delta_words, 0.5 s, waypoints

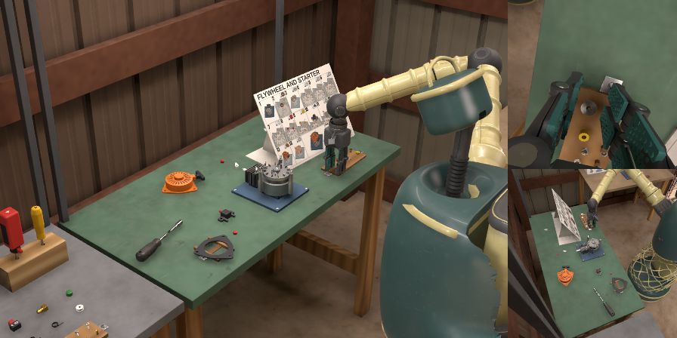R 294 1242 2163, 1 100 -1, -78 1 63, 32. Base. Camera 1279, 0 50 86, 100 0 0

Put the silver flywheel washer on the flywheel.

R down 6 tipaway 0 B500500500
